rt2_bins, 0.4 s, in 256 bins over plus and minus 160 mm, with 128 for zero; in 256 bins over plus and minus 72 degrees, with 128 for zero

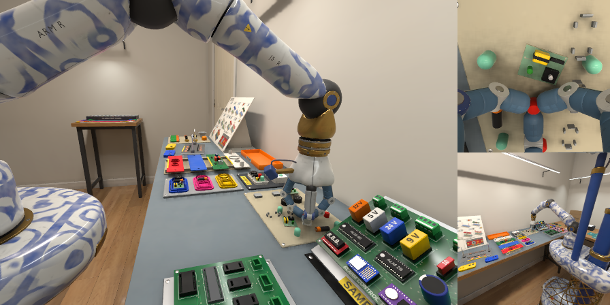R 639 1 12, 1 0 -100, 51 86 0, 8, tips 0 -13 132, 11 6 133, -10 6 132. Base. Camera 378 -347 265, 23 94 -26, 97 -24 2

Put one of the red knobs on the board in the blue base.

0 98 154 171 128 128 142 255 128 128 128 128 128 128 128 128 128 128 128 128
